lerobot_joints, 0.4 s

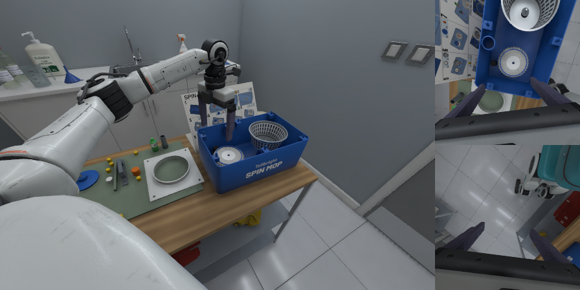R joints 120 73 -86 127 -62 110 -121, 301 -301 321, 0 0 -100, 0 100 0, 128. L joints 88 46 -73 74 -96 104 15, 550 335 225, 1 0 -100, -21 -98 0, 128. Torso joints 391. Base. Head 34 40. Camera 140 48 569, 63 43 -65, 56 -83 0
{"right_j1.pos": 119.7, "right_j2.pos": 73.1, "right_j3.pos": -85.9, "right_j4.pos": 127.4, "right_j5.pos": -62.2, "right_j6.pos": 109.8, "right_j7.pos": -120.5, "right_grip.pos": 100, "left_j1.pos": 87.6, "left_j2.pos": 45.9, "left_j3.pos": -72.7, "left_j4.pos": 74.1, "left_j5.pos": -96.2, "left_j6.pos": 104.0, "left_j7.pos": 14.8, "left_grip.pos": 100, "t1.pos": 390.7, "forward.pos": 0.0, "left.pos": 0.0, "turn_left.pos": 0.0, "pan.pos": 34.3, "tilt.pos": 40.2}

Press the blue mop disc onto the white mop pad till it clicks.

{"right_j1.pos": 119.7, "right_j2.pos": 73.1, "right_j3.pos": -85.9, "right_j4.pos": 127.4, "right_j5.pos": -62.2, "right_j6.pos": 109.8, "right_j7.pos": -120.5, "right_grip.pos": 100, "left_j1.pos": 84.4, "left_j2.pos": 60.2, "left_j3.pos": -71.1, "left_j4.pos": 85.8, "left_j5.pos": -93.9, "left_j6.pos": 103.5, "left_j7.pos": 12.4, "left_grip.pos": 100, "t1.pos": 390.7, "forward.pos": 0.1, "left.pos": 0.0, "turn_left.pos": 0.0, "pan.pos": 34.3, "tilt.pos": 40.2}
